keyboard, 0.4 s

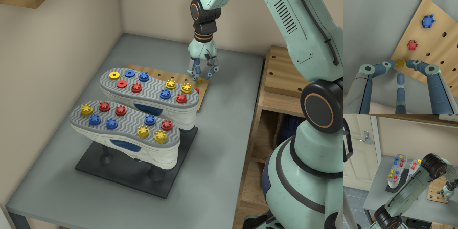R 109 846 1075, 0 100 0, -96 0 29, 30, tips 0 -23 146, 20 11 147, -20 12 147. Base. Camera 895, 1 70 72, 100 -1 0

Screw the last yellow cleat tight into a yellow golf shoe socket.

> f5 x1
